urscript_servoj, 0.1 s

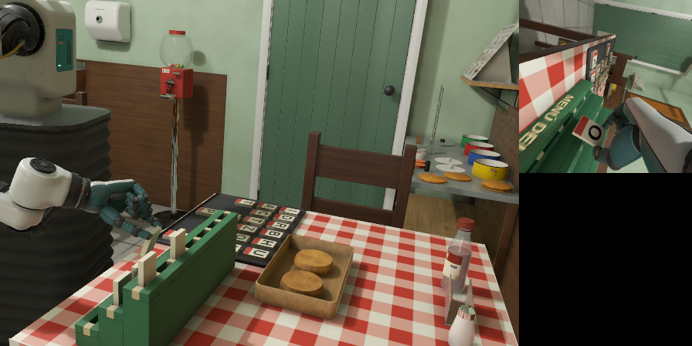R joints -23 60 92 -32 27 6, 454 -407 122, 88 -13 -45, 14 99 -1, 20, tips 15 21 125, 15 67 125, 7 45 62, -10 43 56, -22 42 51. Torso joints 340. Base. Camera 722 -1199 498, -8 95 -29, 99 10 7
servoj([-0.3956, 1.0465, 1.6080, -0.5538, 0.4799, 0.0987])
rq_move(203)
set_thumb([0.015, 0.021, 0.125])
set_index([0.015, 0.067, 0.125])
set_middle([0.007, 0.045, 0.062])
set_ring([-0.010, 0.043, 0.056])
set_little([-0.022, 0.042, 0.051])
set_torso([0.340])
set_base([0.000, 0.000, 0.0000])

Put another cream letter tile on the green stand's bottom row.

servoj([-0.4440, 1.0424, 1.6256, -0.3028, 0.4247, -0.2262])
rq_move(243)
set_thumb([0.016, 0.040, 0.120])
set_index([0.017, 0.050, 0.121])
set_ring([-0.010, 0.044, 0.055])
set_base([0.000, 0.000, 0.0001])
